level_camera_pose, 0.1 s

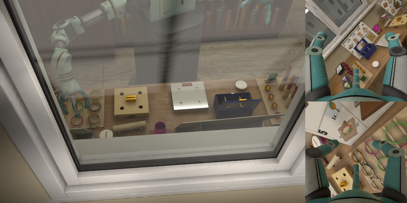R -368 1183 894, 17 86 -48, -28 51 81, 90, tips 0 -55 147, 45 26 147, -45 26 147. L 473 944 1295, -47 7 -88, -87 15 48, 142, tips 0 82 147, 71 -41 147, -71 -41 147. Base. Camera 1294, -2 78 62, 100 2 0
R408796473517586452472551581090t500500500i500500500m500500500 L618736574453507412413515548142t500500500i500500500m500500500 B500500500

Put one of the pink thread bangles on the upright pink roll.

R406800473525586455458551575078t500504500i488493498m513493498
